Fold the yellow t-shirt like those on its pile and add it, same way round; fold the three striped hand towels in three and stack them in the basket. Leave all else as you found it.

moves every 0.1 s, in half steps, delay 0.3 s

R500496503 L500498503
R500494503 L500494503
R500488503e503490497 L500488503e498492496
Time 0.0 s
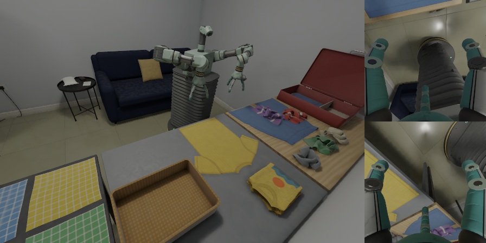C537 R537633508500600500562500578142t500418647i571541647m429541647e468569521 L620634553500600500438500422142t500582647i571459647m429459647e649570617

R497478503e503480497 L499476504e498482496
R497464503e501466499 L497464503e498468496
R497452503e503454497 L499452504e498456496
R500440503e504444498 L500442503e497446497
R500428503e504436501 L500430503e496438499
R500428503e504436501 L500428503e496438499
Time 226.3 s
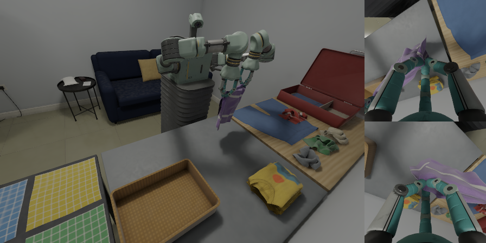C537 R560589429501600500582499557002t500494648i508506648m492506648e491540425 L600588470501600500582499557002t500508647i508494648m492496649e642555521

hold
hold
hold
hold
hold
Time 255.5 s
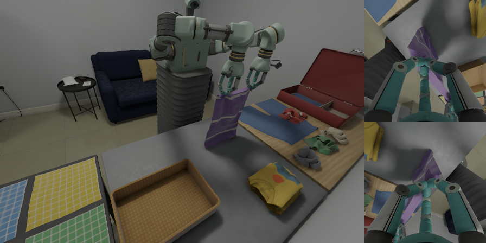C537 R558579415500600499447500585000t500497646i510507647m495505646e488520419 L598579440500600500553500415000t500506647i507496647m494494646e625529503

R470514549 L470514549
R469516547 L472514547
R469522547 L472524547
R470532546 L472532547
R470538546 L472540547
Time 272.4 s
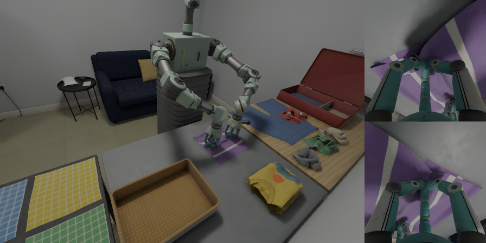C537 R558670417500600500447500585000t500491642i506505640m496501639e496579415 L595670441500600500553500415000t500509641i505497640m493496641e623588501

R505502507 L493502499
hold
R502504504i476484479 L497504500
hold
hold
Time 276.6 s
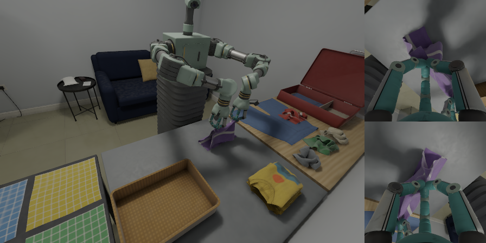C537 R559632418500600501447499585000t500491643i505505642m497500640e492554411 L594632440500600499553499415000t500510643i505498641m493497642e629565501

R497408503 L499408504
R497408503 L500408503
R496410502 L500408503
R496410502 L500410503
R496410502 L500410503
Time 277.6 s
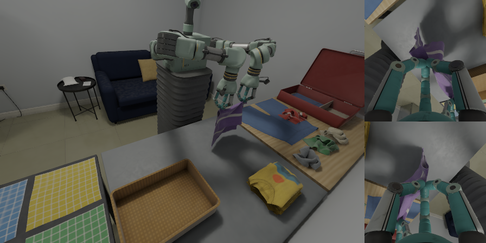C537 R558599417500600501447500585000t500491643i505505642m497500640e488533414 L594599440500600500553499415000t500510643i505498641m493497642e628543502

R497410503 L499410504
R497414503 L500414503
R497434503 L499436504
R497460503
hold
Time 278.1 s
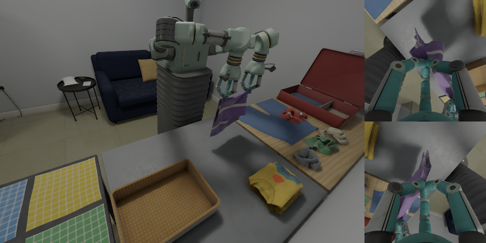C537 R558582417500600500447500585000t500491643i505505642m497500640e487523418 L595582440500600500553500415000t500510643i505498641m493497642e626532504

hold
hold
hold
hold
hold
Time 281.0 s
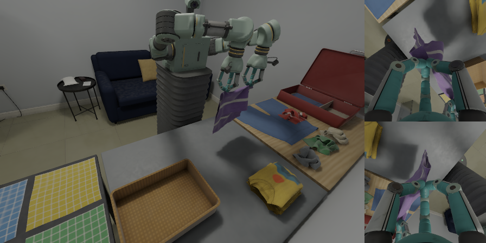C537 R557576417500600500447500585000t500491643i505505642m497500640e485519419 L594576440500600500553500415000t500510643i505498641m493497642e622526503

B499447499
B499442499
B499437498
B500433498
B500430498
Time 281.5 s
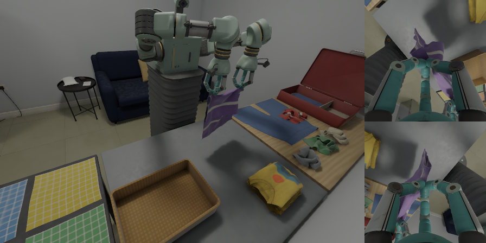C537 R539576405500600500448500585000t500491643i505505642m497500640e468519408 L576576428500600500553500415000t500510643i505498641m493497642e605526492

B500428498
B500427497
B499427497
B499428498
B499430498
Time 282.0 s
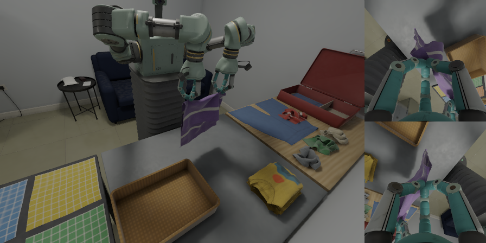C537 R510576387500600500448500586000t500491643i505505642m497500640e439519391 L548576410500600500552500415000t500510643i505498641m493497642e577526474

B500432498
B500436498
B500441498
B500447498
B500454499
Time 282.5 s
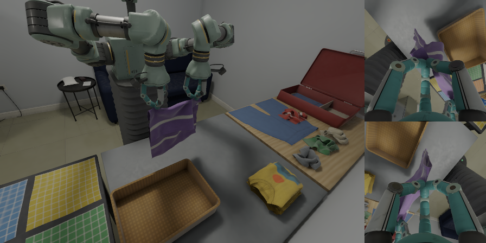C537 R479576369501600500449500586000t500491643i505505642m497500640e408518372 L516576391501600500551500414000t500510643i505498641m493497642e547526454

R503496508499500501500 B500461499
B499468499
B499476499
R502498504 B500484500
hold
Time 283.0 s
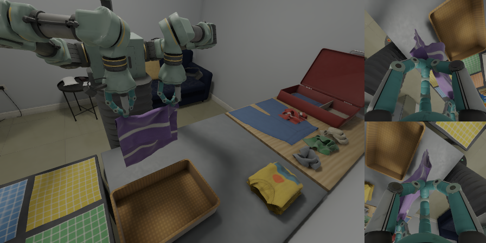C537 R456576354501600500449500586000t500491643i505505642m497500640e386518359 L494576377501600500551500414000t500510643i505498641m493497642e526526440

hold
hold
hold
hold
hold
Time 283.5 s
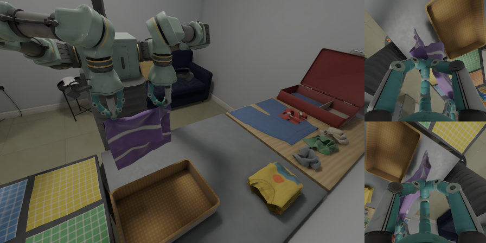C537 R450576351500600500450500586000t500491643i505505642m497500640e380518356 L488576373501600500551500414000t500510643i505498641m493497642e519526436

hold
hold
hold
hold
hold
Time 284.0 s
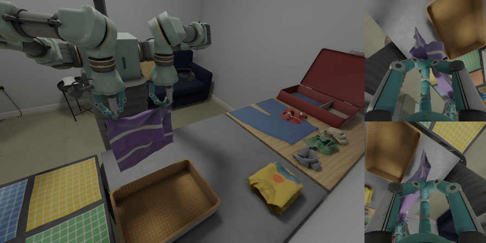C537 R451576351500600500450500586000t500491643i505505642m497500640e380518356 L488576373500600500551500414000t500510643i505498641m493497642e519526436

hold
hold
hold
hold
hold
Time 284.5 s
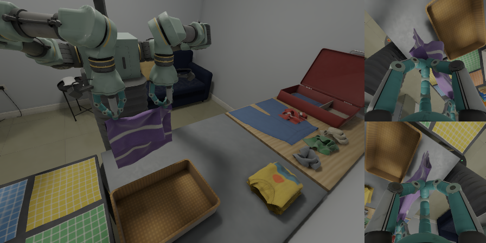C537 R451576351500600500450500586000t500491643i505505642m497500640e380518355 L488576373500600500551500414000t500510643i505498641m493497642e519526436

hold
hold
hold
hold
hold
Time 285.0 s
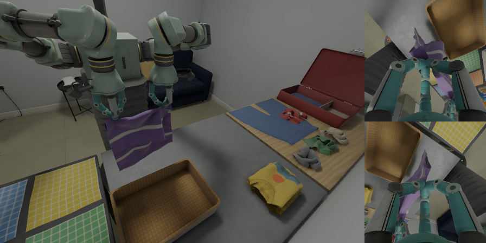C537 R451576351500600500450500586000t500491643i505505642m497500640e380518355 L488576373500600500551500414000t500510643i505498641m493497642e519526436

hold
hold
hold
hold
R509498484494500498500 L510498485494500498500
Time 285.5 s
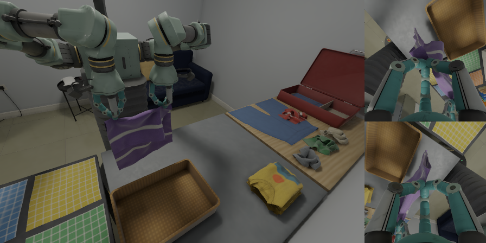C537 R451576351500600500450500586000t500491643i505505642m497500640e380518355 L488576373500600500551500414000t500510643i505498641m493497642e519526436

R520500465490500494500 L522500469490500494500
R531500450487500491500 L534500453487500491500
R536502444485500490500 L539502447485500490500
R537502440482498490500 L540502442484498491500
R537502440482498490500 L540502442482498490500
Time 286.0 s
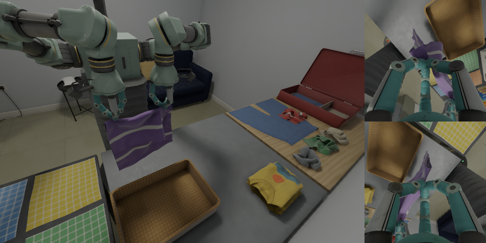C537 R452576349501600498449502586000t500491643i505505642m497500640e381518356 L489576372501600498551498414000t500510643i505498641m493497642e519526436

R536502441482498490500 L539502444482498490500
R536502441482500490500 L541500445482500490500
R536502441482500490500 L541500445482500490500
R538502442482500490500 L541500445482500490500
R538500442482498490500 L539502444482500490500
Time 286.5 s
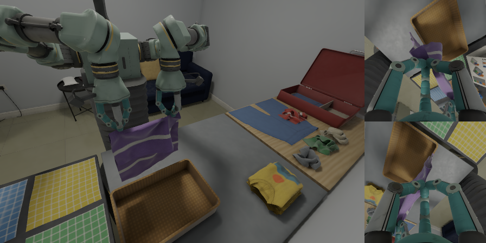C537 R459577337507599488449514585000t500491643i505505642m497500640e385520356 L497577360508599488551486415000t500510643i505498641m493497642e517528433

R538500442482498490500 L539502444482500490500
R536502441482498490500 L539502444482500490500
R536502441482500490500 L539500444482498490500
R536502441484500488500 L539500444482498490500
R536502441484500488500 L539502444482498490500
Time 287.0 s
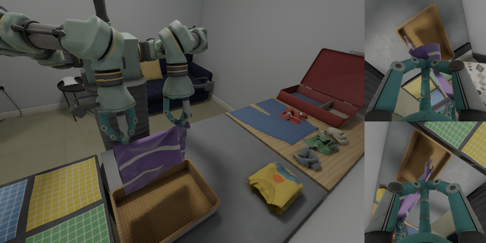C537 R467577325514596477450527583000t500491643i505505642m497500640e390523356 L505578349514596477550473417000t500510643i505498641m493497642e515530430

R536502441484498488500t500522485 L541502445482500490500m527515477
R536502441482498490500i475485478 L541502445484500488500
R531502450485498492500t500498503i504501505m496505506 L534500453485500490500
R521500468 L522500469
R509498484494500498500t500499503i502501504
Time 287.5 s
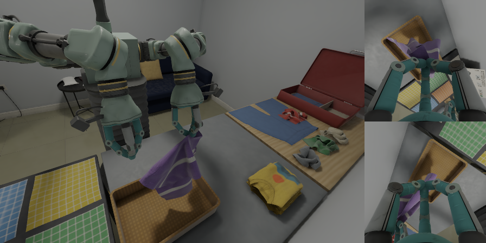C537 R474578315520593468452537579000t500492643i505504642m496500640e395527356 L513578338519593468549463421000t500510643i505497641m493497642e513533426

Rt500503501i497498501m500501503
Rt500504500i496498500m502499501
Rt500505500i495497500m503498501
Rt500508496i490494494m509495494
Ri491495495m509495495
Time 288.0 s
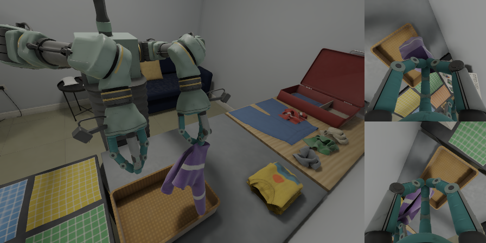C537 R479579306523589462453545576003t500490647i508505647m493504646e399530357 L518579330524589462547455424000t500510643i505498641m493497643e510536423

R497500503t500505497i493496496m506496496 L497500503
R497508503t500505498m506497497e511518502 L497508503e491516492
R497524503e511536502 L496524504e491534492
R496546504m506497497e511556502 L499546504e492554491
R497564503e510572501 L499564504e494570492
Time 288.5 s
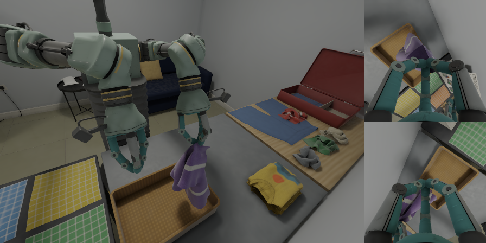C537 R479579306524589461453545576000t500493647i506504647m494504647e399530357 L518579330524589461547455424000t500510643i505498641m493497643e510536424

R497574503i494496497m505497497e508578499 L500574503e495576493
R497570503e510576501 L499570504e495574493
R497564503t500504498e510574501 L497566503e494572492
R497554503e510566504 L496554504e491566492
R498538506e513556506 L496538504e490554491
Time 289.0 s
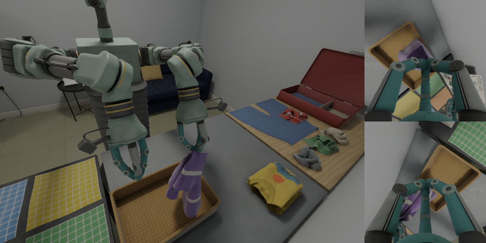C537 R479588306523589462453545576000t500493647i506504648m494504647e399539357 L518588330524589461546455424000t500510643i505498641m493497643e511544423

hold
hold
R497498503
Ri495497496
hold
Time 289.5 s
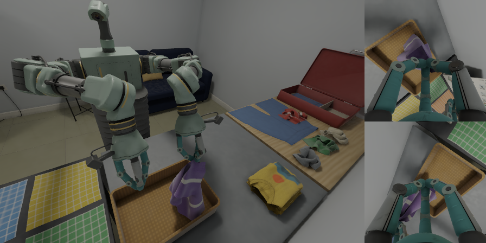C537 R479598306523589462453545576000t500493647i506504648m493504647e399550357 L518598330524589461547455424000t500510643i505498641m493497643e510555424

hold
hold
hold
hold
hold
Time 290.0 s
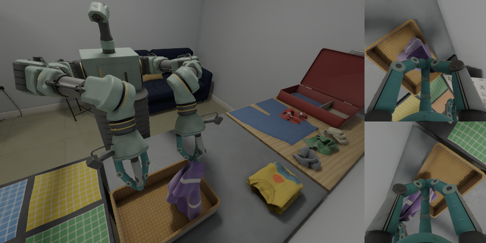C537 R479598306524589461453545576000t500493647i507504647m494504647e399550357 L518598330524589461547455424000t500510643i505498641m493497643e510555423

hold
hold
hold
hold
hold
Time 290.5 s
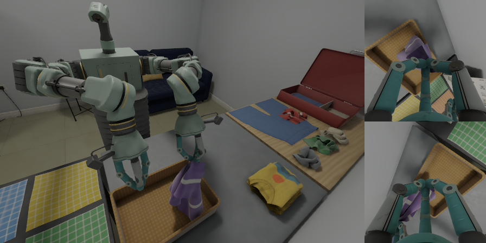C537 R479598306524589461453545576000t500493647i507504647m494504647e399550357 L518598330524589461546455424000t500510643i505498641m493497643e510555423

hold
hold
hold
hold
hold
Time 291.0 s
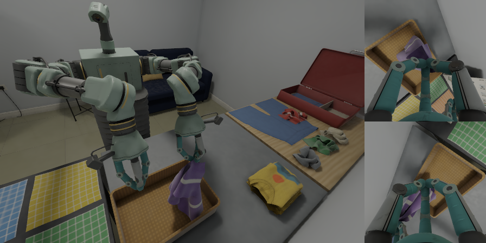C537 R479598306524589461453545576000t500493647i507504647m494504647e399550357 L518598330524589461546455424000t500510643i505498641m493497643e510555423

hold
hold
hold
hold
hold
Rm504497497
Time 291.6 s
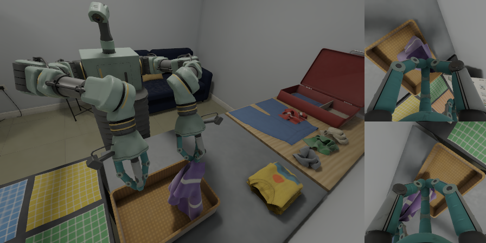C537 R479598306524589461453545576000t500493647i507504647m494504647e399550357 L518598330524589461546455424000t500510643i505498641m493497643e510555424

hold
R495496506501500499500t500502498i496497498m503498498 L498490506
R485494511504502496500t500490500i507504500m493504500 L492466512
R474490517509504492500t500478500i523513501m477513501 L488438519
R466488523513506488500t500469500i529517500m470517500 L484416524
R461486527515506486500t500472500i526515500m474515500 L483408528
R461486527515506486500 L482406527
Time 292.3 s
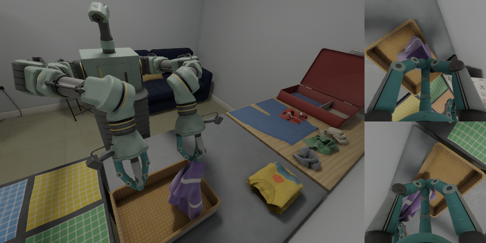C537 R478598306524589462453545576001t500491647i507504647m493504646e399550357 L518598331524589461547455424000t500510643i505498641m493497643e510555424

R462486525515506486500 L483408528
R462488525515506486500 L483408528
R463488526515506486500m500501500 L483408528
R462488525515506486500 L483406528
R463486526515506486500t500501500m501500500 L483406528
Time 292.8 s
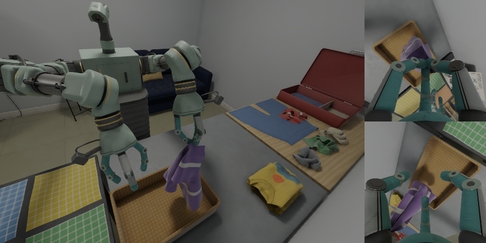C537 R472596311530590469460542582069t500457647i537521647m463521647e388549353 L515581335524589461546454424000t500510643i505498641m493497643e509545427

R462486525515506486500 L483406528
R462490531516508488500 L481414534501498501500
R459496544521508492500 L476438548509498505500
R458504556524510497500 L470462567513500509500
R456508568528512501500 L467482580519500512500
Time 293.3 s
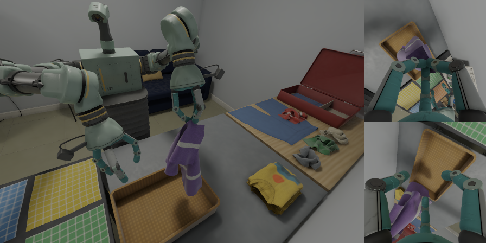C537 R466594315537590476467537587070t500457647i538522647m463522647e376550350 L513564339524589461547455424000t500510643i505498641m493497643e504534429

R458510572530512502500 L466490587521500513500
R456510574531514504500 L466494590522500514500
R455512572531512504500 L463494590522500514500
R455512572531512504500 L462494589522500514500
R453512571533512502500 L462494589522500514500
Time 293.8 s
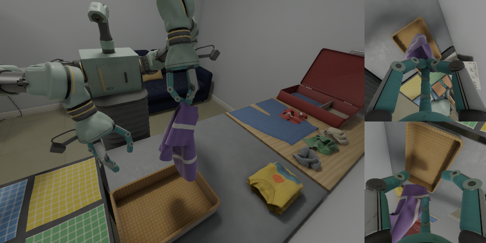C537 R458595325539591487474524594070t500457647i538522647m463522647e367551348 L507556351520593469549463421000t500510643i505498641m493497643e504527435

R455512572533512502500 L462494589522500514500
R455512572531514504500 L463494590522500514500
R456512574530514502500 L463494590522500514500i476513479
R455512572530512502500 L464494589522500514500
R455512572530512502500 L463494587522500514500
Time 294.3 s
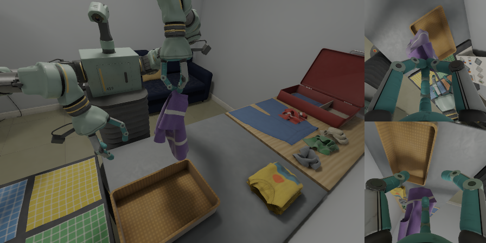C537 R449598339537593503482504598070t500457647i538522647m463522647e359554348 L500556367511598482551479417000t500510643i505498641m493497643e507523443

R457510566530510502500 L467496580521500513500
R470506549521508503500 L475496558516500509500
hold
hold
hold
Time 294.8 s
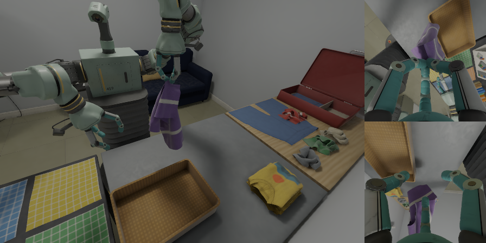C537 R441601352536591518490484598070t500457647i538522647m463522647e350558347 L493555384502600496553495415000t500510643i505498641m493497643e510520450

hold
hold
hold
hold
hold
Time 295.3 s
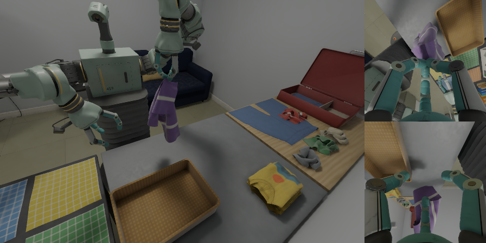C537 R439601356536591523493479597070t500457647i538522647m463522647e348560347 L491555388500600500553500415000t500510643i505498641m493497643e511519451

hold
hold
R501498501 L499500504
hold
L499500504
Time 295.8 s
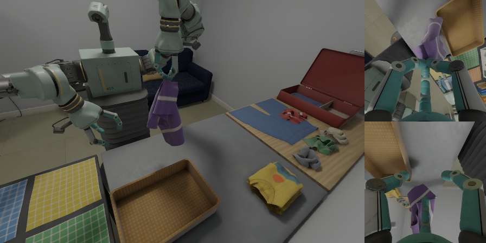C537 R439601356536591523493479597070t500457647i538522647m463522647e348560347 L491555388500600500553500415000t500510643i505498641m493497643e511519451

hold
hold
hold
hold
hold
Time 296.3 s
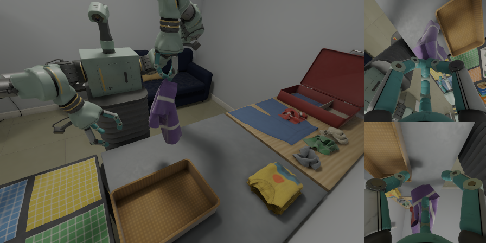C537 R439601355536591523493479597070t500457647i538522647m463522647e349560347 L491555388500600500553500415000t500510643i505498641m493497643e511520451

hold
hold
hold
hold
hold
